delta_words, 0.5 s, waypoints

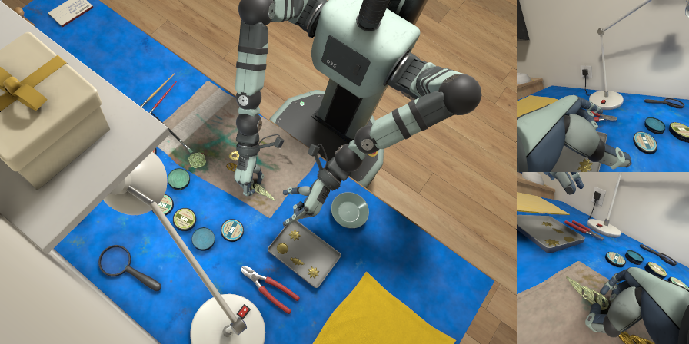R 73 1287 534, 39 89 -23, -51 0 -86, 11, tips 15 22 91, 15 54 93, 5 37 56, -8 35 50. L 145 1154 427, -77 63 -4, 4 10 99, 52, tips 13 5 104, 12 -83 105, 5 -37 62, -8 -34 55. Camera 1291, 6 91 41, 100 -6 0

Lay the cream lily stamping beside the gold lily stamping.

R down 2 open 1t500499500i500501500m500500500r500500500 L right 0 open 1t500500500i500499500m500500501r500500499
